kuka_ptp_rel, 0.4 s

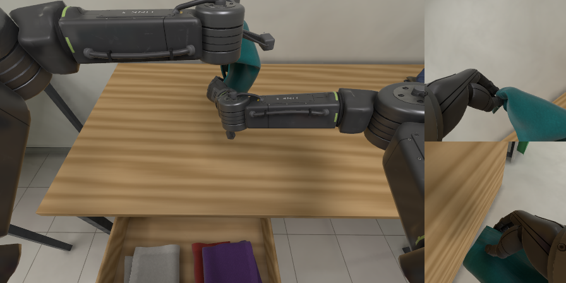R joints 86 26 -103 102 9 -64 22, 629 -42 924, 78 -45 -44, 50 87 0, 23, tips 13 22 105, 17 57 105, 4 57 105, -10 58 102, -23 59 92. L joints 105 18 -93 102 22 -79 90, 615 -39 1136, 70 -6 -71, -71 6 -71, 2, tips 14 -31 105, 19 -48 107, 3 -44 106, -11 -38 102, -23 -40 92. Torso joints 656. Base. Head 0 52. Camera 130 0 1319, 61 0 -79, 0 -100 0

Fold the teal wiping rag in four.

R: PTP_REL {A1 0.00, A2 0.09, A3 0.02, A4 0.25, A5 -0.01, A6 -0.16, A7 0.01}
R: GRIP(7.7)
R: SET_thumb({thumb_x 0.1, thumb_y 6.1, thumb_z 0.0})
R: SET_index({index_x 0.0, index_y -6.3, index_z 0.1})
R: SET_middle({middle_x 0.0, middle_y -7.1, middle_z 0.0})
R: SET_ring({ring_x 0.0, ring_y -6.2, ring_z 0.0})
R: SET_little({little_x 0.0, little_y -6.4, little_z 0.0})
L: GRIP(0.0)
